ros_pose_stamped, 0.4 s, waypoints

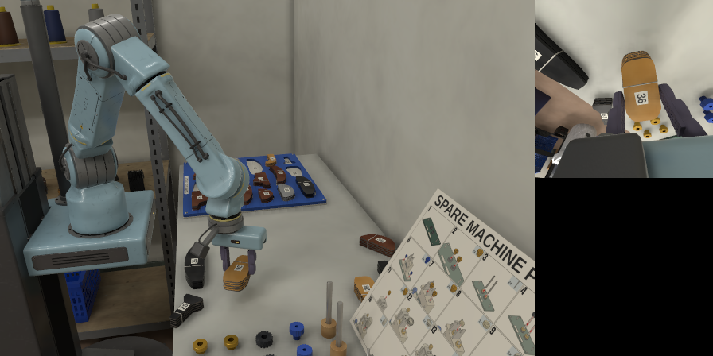R 382 -346 852, 0 0 -100, 92 -40 0, 44. Base. Camera 350 -1164 1367, 13 92 -37, 99 -15 -3
pose: {position: {x: 0.3819, y: -0.3461, z: 0.8520}, orientation: {x: 0.837, y: 0.547, z: 0.001, w: 0.001}}
gripper: {position: 0.0436}
base: {forward: 0.0000, left: 0.0000, turn_left: 0.000}

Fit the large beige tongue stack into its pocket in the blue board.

pose: {position: {x: 0.4264, y: -0.2511, z: 0.8568}, orientation: {x: 0.930, y: 0.368, z: 0.002, w: 0.001}}
gripper: {position: 0.0356}
base: {forward: 0.0000, left: -0.0001, turn_left: 0.000}
